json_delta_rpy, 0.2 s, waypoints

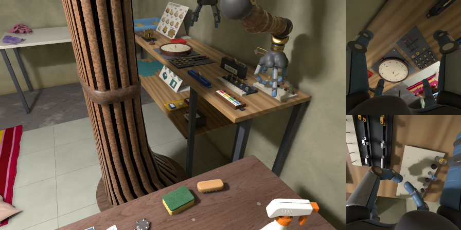R 636 -258 941, 0 0 -100, 77 -64 0, 12, tips 0 -15 163, 146 0 157, 0 16 163, -146 0 157. L 663 337 1145, 0 0 -100, 0 -100 0, 195, tips 0 110 179, 110 0 179, 0 -110 179, -110 0 179. Base. Camera -324 -927 1447, 42 72 -55, 87 -50 0

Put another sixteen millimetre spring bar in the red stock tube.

{"right": {"position": {"x": 2.6, "y": 0.5, "z": -18.2}, "rotation": {"roll": 0.0, "pitch": -0.1, "yaw": 0.0}, "thumb": {"thumb_x": 0.0, "thumb_y": 0.3, "thumb_z": 0.0}, "index": {"index_x": 1.1, "index_y": 0.0, "index_z": -0.4}, "middle": {"middle_x": 0.0, "middle_y": 0.1, "middle_z": 0.0}, "ring": {"ring_x": -0.1, "ring_y": 0.0, "ring_z": -0.1}}, "left": {"position": {"x": 0.2, "y": 0.0, "z": -0.2}}, "base": {"forward": -0.1, "left": -0.1, "turn_left": 0.0}}
